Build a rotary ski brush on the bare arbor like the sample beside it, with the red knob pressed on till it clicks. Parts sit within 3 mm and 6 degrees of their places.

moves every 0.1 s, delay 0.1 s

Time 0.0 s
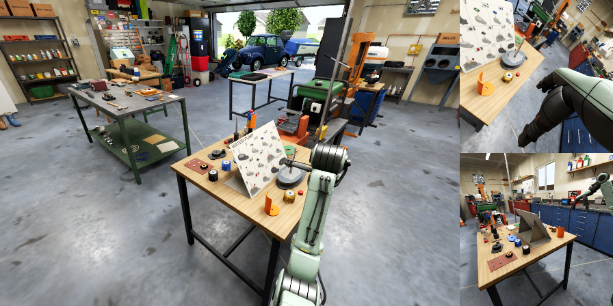C532 R577624382500600500557500582115t519487648i527625649m505626650r484626645e544637309 E536531

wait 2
Ri501500500m501500500r500488501
Ri502500500m502500500r500451492
Ri503500500m502500500r502430465
Rm502500500r503439438
Rr504471444
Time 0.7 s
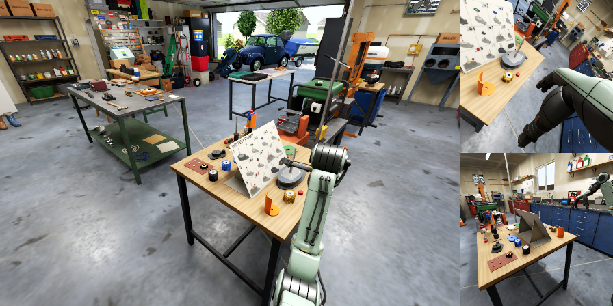C532 R577624382500600500557500582115t519487648i529625649m507626650r483577636e544637309 E536531

hold
hold
Ri500499500
R498502503500502500500t500504501i500494501m500496500
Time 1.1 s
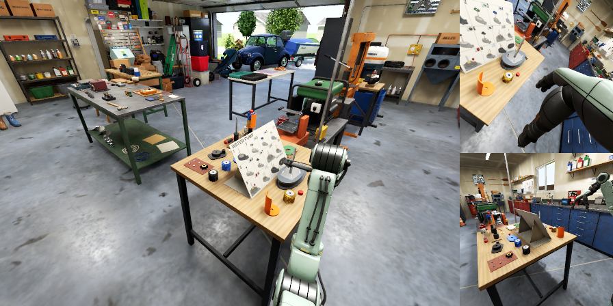C532 R577624382500600500557500582115t519487647i530625649m508626650r487548580e544637309 E536531

R494504507501505500500t500507501i500491501m500493500
R489507512501509499500t500510501i500489500m500490500
R485510518501513498500t500510500i500489500m500489500
R482512522501516498500t500510500i500490500m500489500
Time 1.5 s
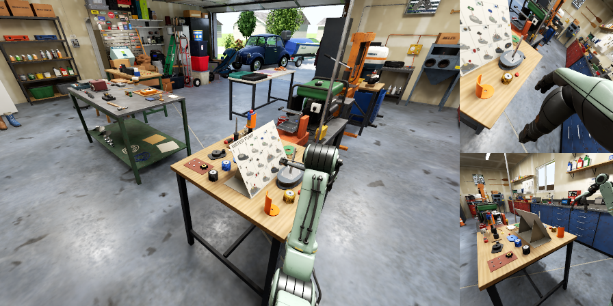C532 R575626385500600501563499578104t520494649i530615650m508619650r487548580e541637310 E536531

R480513524502517498500t500511500i501490500m500489500
R479513525502517498500t500511500i500489500m500489500
R480513525501517498500t500511500i500489500m500489500
R480513524501517498500t500511500i500489500m500489500
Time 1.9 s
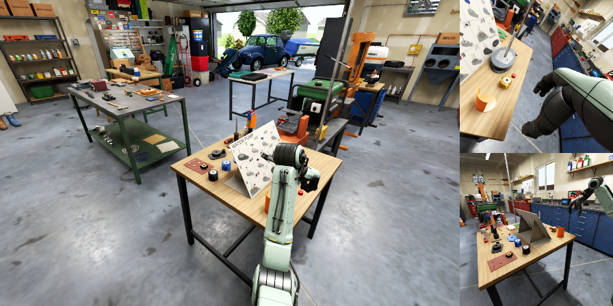C532 R566631396503600502581496559077t520507649i531602650m508605650r487548580e530637314 E536531

R479513525502518497500t500510500i500489500m500489500
R479513525501518497500t500510500i500489500m500489500
R480513524501517498500t500509500i500495500m500489500
R482512523501516498500t500509500i500495500m500495500
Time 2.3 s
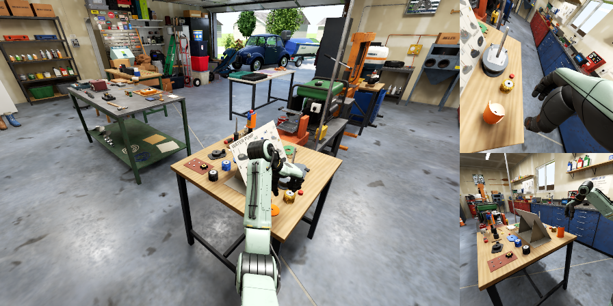C532 R557638407507600502594493534050t520520649i531588650m508591650r487548580e520631320 E536531

R483512522501515498500t500503500m500495500
R484510519501513498500t500503500
R487509515501511499500t500503499i500498499m500498499r500500499
R488507514501510499500t499500500i500499500m500499500
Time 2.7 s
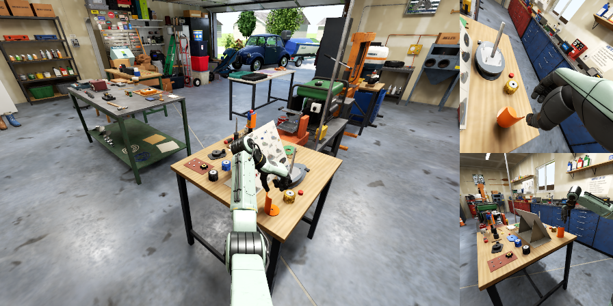C532 R550643416511599501599489511037t520527649i530583650m508583650r487548580e513619327 E536531

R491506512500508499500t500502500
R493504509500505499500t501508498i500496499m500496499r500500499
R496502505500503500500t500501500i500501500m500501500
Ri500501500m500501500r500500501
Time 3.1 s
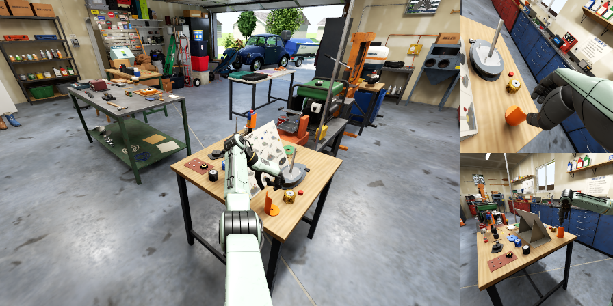C532 R545646421512599499599488499032t520530648i530581650m508582650r487548579e510607333 E536531

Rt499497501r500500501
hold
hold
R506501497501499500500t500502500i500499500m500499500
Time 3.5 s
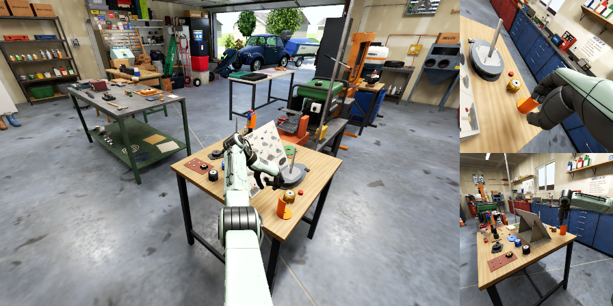C532 R545646422512599499599488498033t519530649i531582650m508583650r487548580e510605333 E536531

R513503494501498500500t500501500i500501500m501500500
R523505489500497500500t500505500i500498500m500498500r500500499
R529505487500495500500t500501500i500499500m500499500r499500500
R525505489500496500500i500499500m500500501
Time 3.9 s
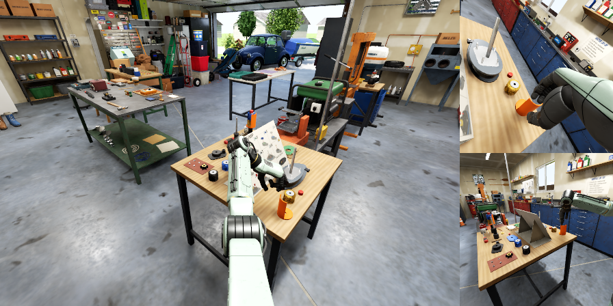C532 R551647419512599500599488501031t519531649i531582650m508582650r487548580e513612330 E536531

R516504493500498500500t500504499i500498500m500498500r500500499
R507506497t500501500i500499500m500499500r501500500
R501511499
R500516500t500504499i500498499m500497499r500500499
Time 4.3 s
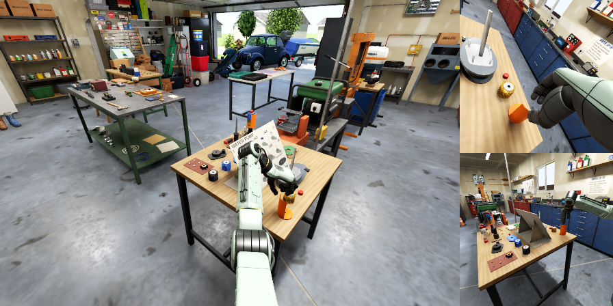C532 R558649416512599501599488505026t520535648i530580650m508580650r487548579e517620327 E536531

R500520500t500499500i501500500m500499500r499500500
R500518500t500504499i500498500m500498499r500500499
R500512499t501507499i499497500m500497499r500500497
R500505500t501511498i499495499m500495499
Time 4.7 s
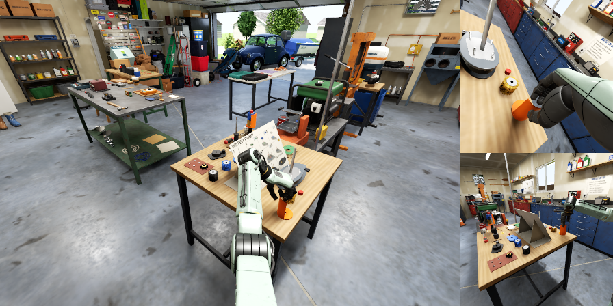C532 R558658416512599501599488504023t520536648i531578650m508578649r487548579e517622325 E536531

R500501500500499500500t500496501i500501500m500501501r500500502
hold
hold
Rt500499501i500500501m500499501
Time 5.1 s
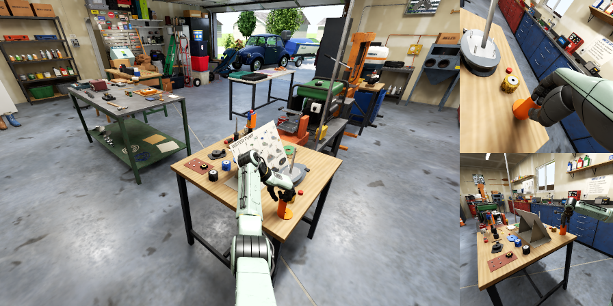C532 R558659416512599501599488505023t520536648i530578649m508578650r487548579e517623325 E536531

Rt500504500i500497500m500495500
Ri500496500
Rt500505500i500495500m500494500
Ri500496500m500495500
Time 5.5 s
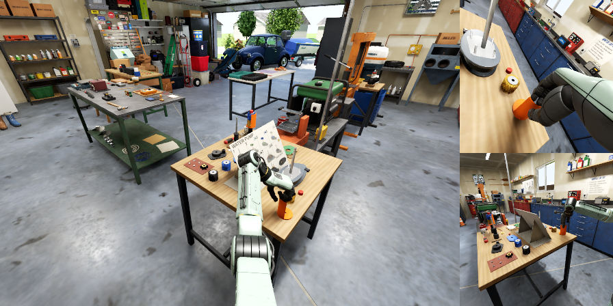C532 R558658416512599501599488505017t520538648i530575650m508574650r487548580e517623325 E536531

Rt500503500i500496500m500495500
Rt500504500i500495500m500494500
Rt499504500m500495500
Rt499504500i500495500m500494500
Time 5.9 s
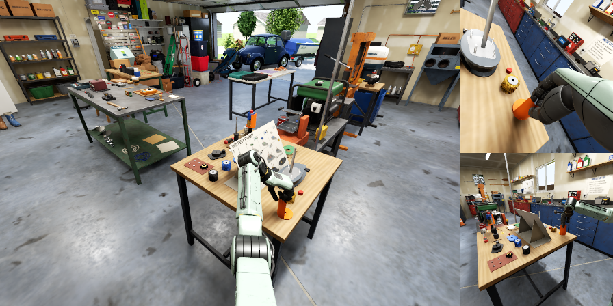C532 R558658416512599501599488505007t520543649i530570650m508567650r487548580e517623325 E536531

Rt500504500i500495500
Rt500499500i500497500m500499500
Rt501505498i500499499m500498498r500500499
Rt501511496i499497498m500496497r500500497
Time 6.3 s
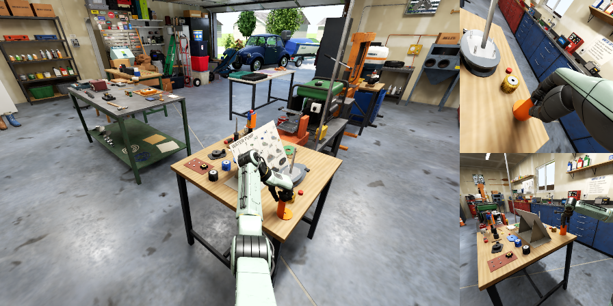C532 R558658416512599501599488505003t519543649i531566650m508565651r487548580e517623325 E536531

Rt501515495i499496498m499494497r500500496
Rt501513496i499495498m499494497
Rr500500496
hold
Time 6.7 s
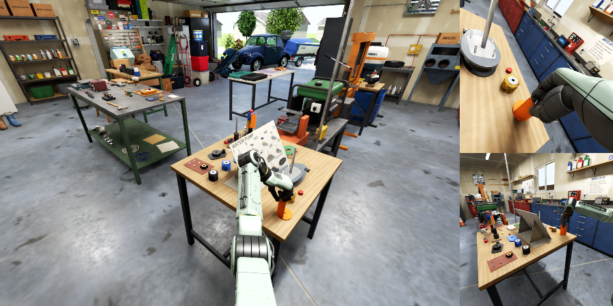C532 R558659416512599501599488505001t520546648i530567650m508564650r487548576e517623325 E536531

Rr500500497
Rr500501497
R500499500
R500494500r500501497
R500486499
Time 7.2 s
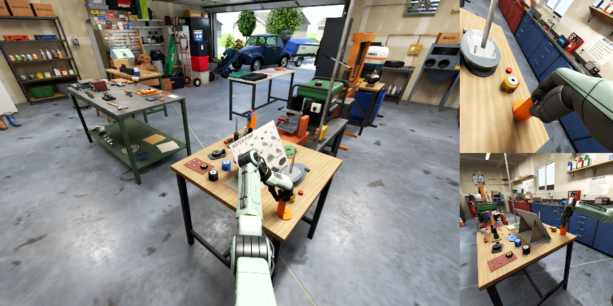C532 R558658416512599501599488505001t520546648i531567650m508564650r487549571e517622325 E536531

R503475495500496500500r500501497
R507469490500491500500
R513476482500489500500
R517488475500489500500t501511496r500502499
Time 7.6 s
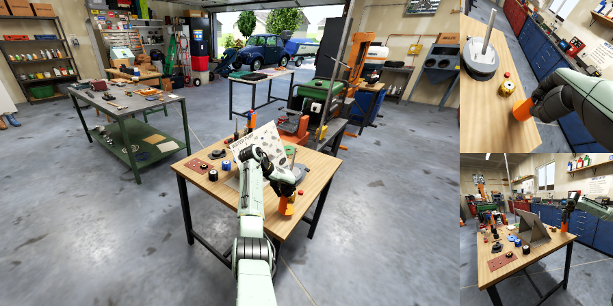C532 R560649414512599502599488512001t520546648i531567650m508564650r487550568e518625324 E536531

R519493472499488500500
R522493469499486500500
R524493466500485500500
R526493463500485500500
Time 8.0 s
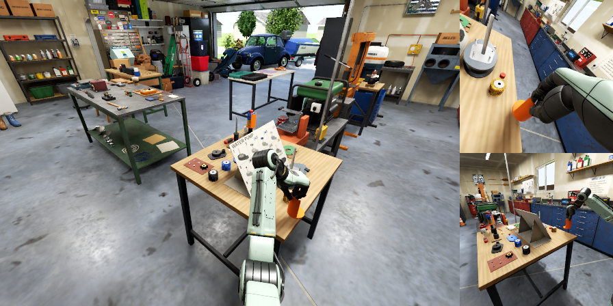C532 R568644402511599504594488531001t520546648i531567650m508564650r487552567e524637314 E536531

R527491461500484500500
R528491460499483500500
R528491460499482500500
R528491460500482500500
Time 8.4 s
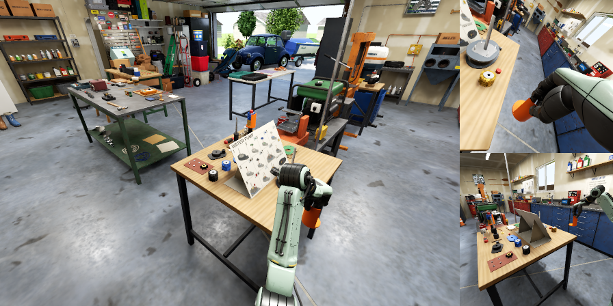C532 R580640385510599507583488554001t520546648i531567650m508564650r487552567e533647302 E536531

R528492461500483500500
R526492463499484500500
R523492467499486500500
R517494475500490500500
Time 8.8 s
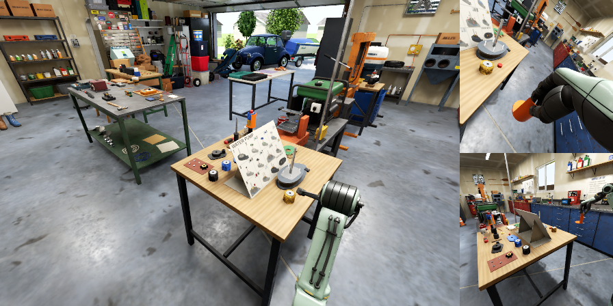C532 R593636368509599510566487574001t520546648i531567650m508564650r487552567e545652292 E536531

R511497484500494501500
R505499493499497501500
R502499499499499500500
hold
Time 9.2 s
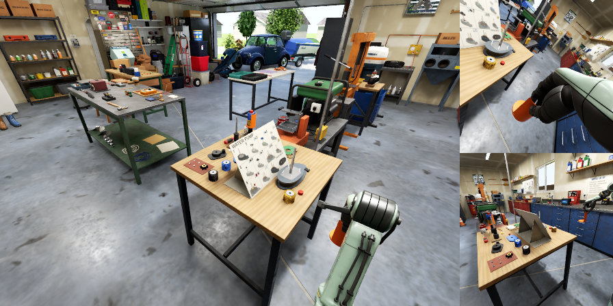C532 R598635360507599510557487581001t520546648i531567650m508564650r487552567e551652287 E536531

R500500500
hold
R499497500
R499492500e500492499
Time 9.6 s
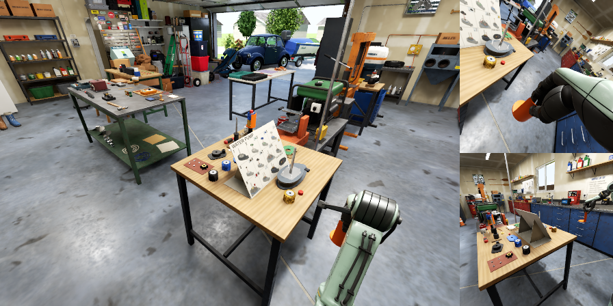C532 R598635360507599510557488582001t520546648i531567650m508564650r487552567e551652287 E536531

R500485500e499485498
R500479500e500480499
R500476499e502478501
R500475500e502477502
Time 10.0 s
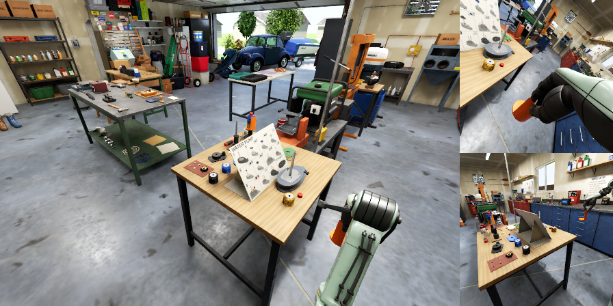C532 R598634360507599510557488581001t520546648i531567650m508564650r487552567e551652288 E536531

R500476500e501478501
R500478500e500479500
R500478500e501479500
R500480500e500481499
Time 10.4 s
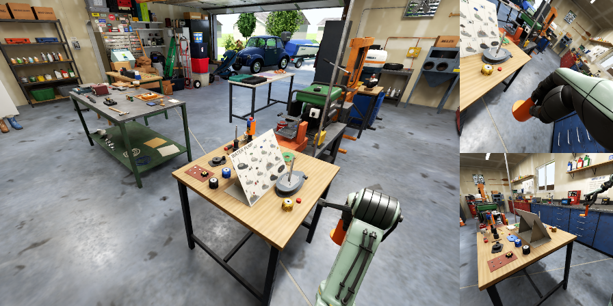C532 R598633360507599510557488581001t520546648i531567650m508564650r487552567e552651288 E536531

R500480500e500480499
R500479500e500479500
R500480500e500480499
R500480500e500481499
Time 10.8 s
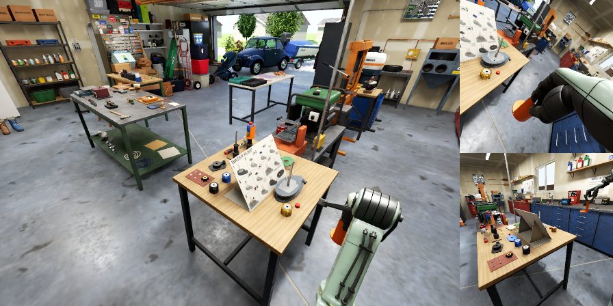C532 R598633360507599510557488581001t520546648i531567650m508564650r487552567e552651288 E536531

R500480500e500481500
R500480500e500481499
R500485500e498483497
R500491500e497489496
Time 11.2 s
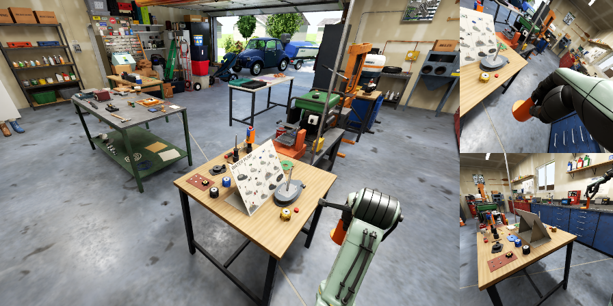C532 R598633360507599510557488581001t520546648i531567650m508564650r487552567e552651288 E536531

hold
hold
Rt500511497m500493497
hold
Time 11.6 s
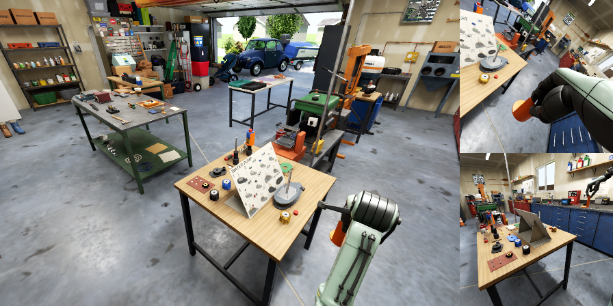C532 R598635360507599510557488581001t520546648i531567650m508564650r487552567e551652287 E536531

hold
B500500501
B500500506
B500500515
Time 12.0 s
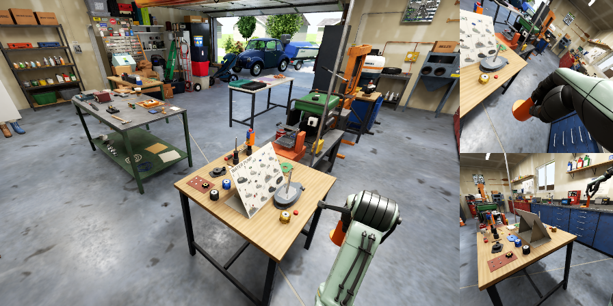C532 R598635360507599510557488581001t519546648i531567650m509564650r487552567e551652287 E536531

B500500525
R498500501 B500500533
B500500539
B500500546
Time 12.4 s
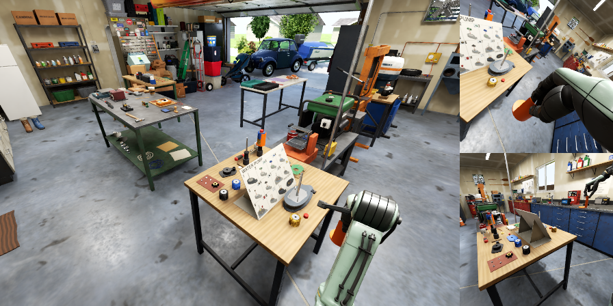C532 R598635360507599510557488581001t519546648i531567650m509564650r487552567e551652287 E536531

B500500552
R499499500 B500500556
B500500560
B500500563
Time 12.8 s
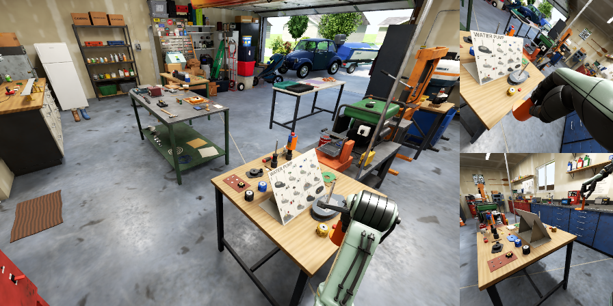C532 R598635360507599510557488581001t519546648i531567650m509564650r487552567e551652287 E536531

B501500564
B501500564
B500500563
B500500560
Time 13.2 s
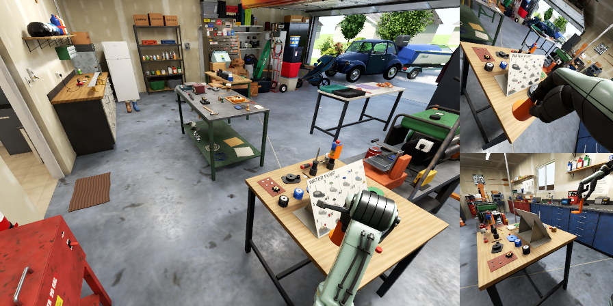C532 R598635360507599510557488581001t519546648i531567650m509564650r487552567e549652289 E536531

R499499500501499500500 B500500556
B500500553
R501500500 B500500547
R501500499 B500500540
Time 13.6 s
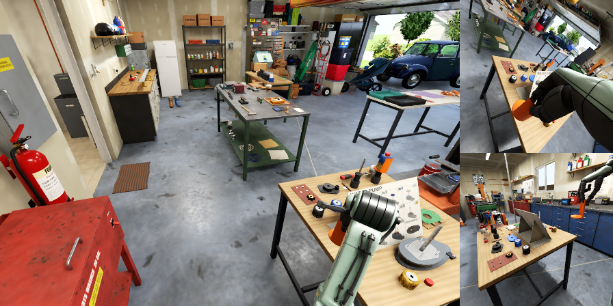C532 R598635361507599510556487582001t519546648i531567650m509564650r487552567e551652287 E536531

B500500532
B500500525
B500500516
R502500499500501500500 B500500508
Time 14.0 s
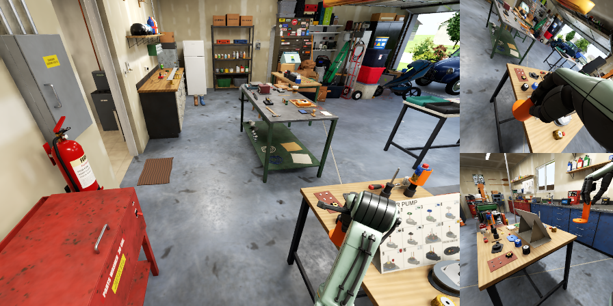C532 R598635360507599511556487582001t519546648i531567650m509564650r487552567e551652287 E536531

B503500505
B511500510
R500500501 B521500519
B530501528
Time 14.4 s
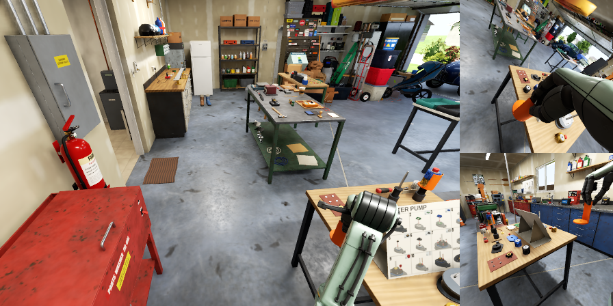C532 R599634361507599511557487581001t519546648i531567650m509564650r487552567e551652288 E536531

R500502504 B539501537
B546502542
B551502548
B555503551
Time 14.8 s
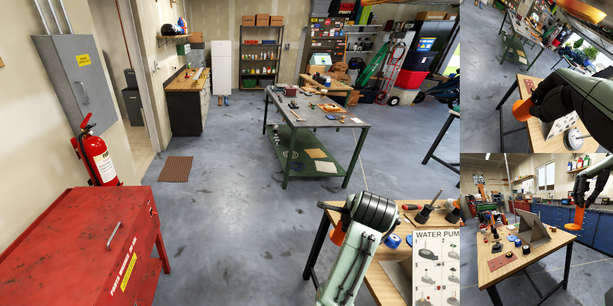C532 R598635360507599511557487581001t519546648i531567650m509564650r487552567e551652287 E536531

B558503554
B558503553
R499500501 B557503552
B554503550
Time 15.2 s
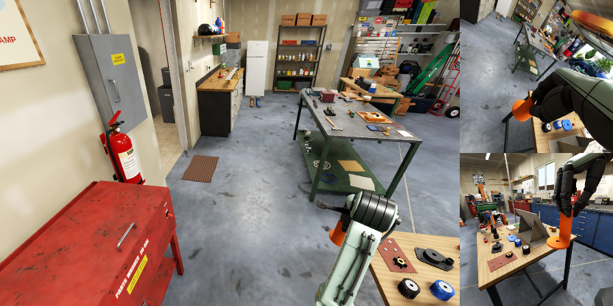C532 R598635360507599510557487581001t519546648i531567650m509564650r487552567e550652287 E536531

B550502546
B544502540
R500499499 B537502535
B528501527
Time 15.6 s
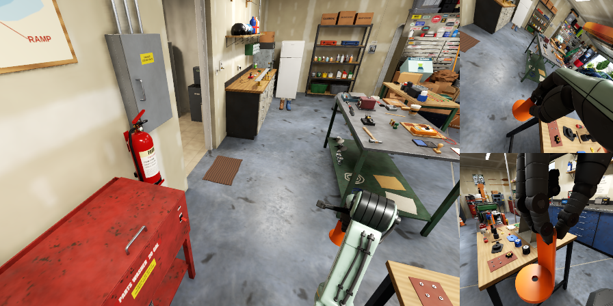C532 R598635360507599510557488581001t519546648i531567650m509564650r487552567e550652287 E536531

B519501516
R500498496 B510501509
B505501501
B508500493
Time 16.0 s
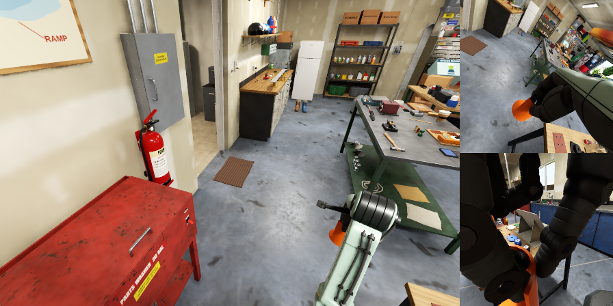C532 R598635360507599510557488581001t519546648i531567650m509564650r487552567e551652287 E536531

B516500484
B525500476
B533500468
Rt501511496 B539499460
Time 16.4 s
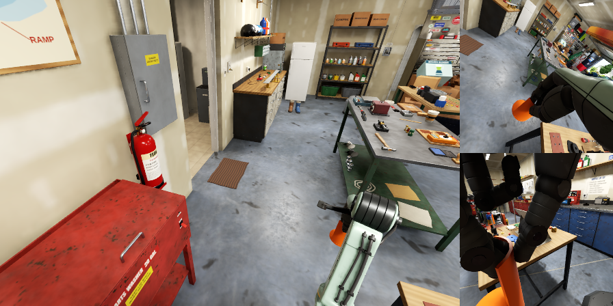C532 R599634360508599511557487581001t519546648i531567650m509564650r487552567e552652288 E536531

R502500499 B545498454
B551498450
B555498448
B557497444
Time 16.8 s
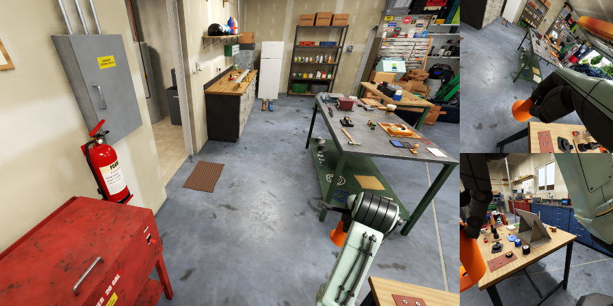C532 R599634360508599511557487581001t520546648i531567650m509564650r487552567e552652288 E536531

B560496441
B561496442
B560496444
B558497446
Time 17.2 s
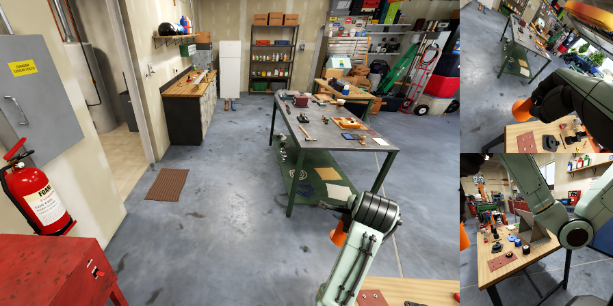C532 R599635360507599510557487581001t520546648i531567650m509564650r487552567e551652287 E536531

B556497449
B553497451
B548497455
B542498463
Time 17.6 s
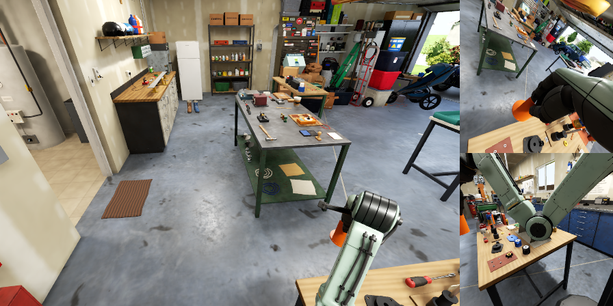C532 R599635360507599510557487581001t520546648i531567650m509564650r487552567e551652287 E536531

B536498469
B528499475
B520499483
R497498500 B512499490
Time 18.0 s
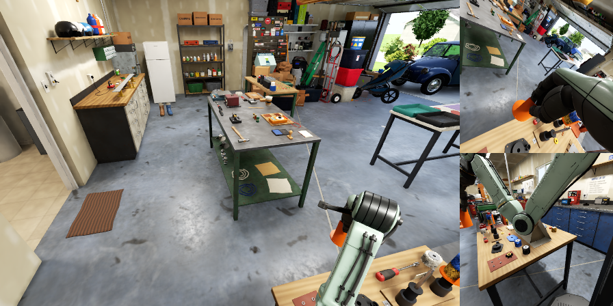C532 R598635360507599510557488581001t520546648i531567650m509564650r487552567e551652286 E536531

hold
R498499499i499496499m498493496
hold
hold
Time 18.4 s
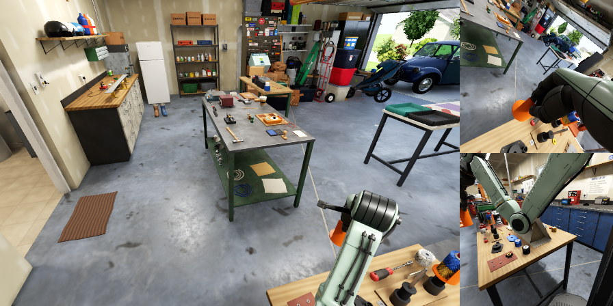C532 R598635360507599510557487581001t520546648i530567650m509564650r487552567e551652287 E536531

hold
hold
hold
hold
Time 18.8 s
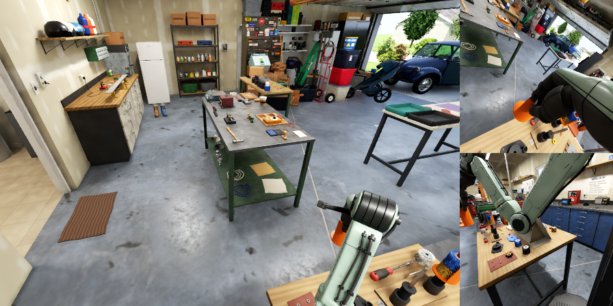C532 R598635360507599510557487581001t520545648i530567650m507564649r487552567e551652287 E536531

E498501
E483504
E457509
E425516
